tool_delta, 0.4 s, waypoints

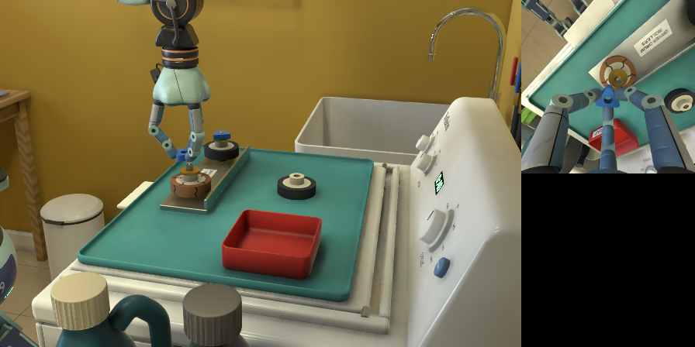R -131 335 927, 0 100 0, 99 0 12, 21, tips 0 -19 146, 16 10 146, -15 9 147. Base. Camera 1379, 0 38 93, 100 -1 0

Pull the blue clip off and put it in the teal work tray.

R433476547500500500485t500510495i489493494m513493493 B500500500
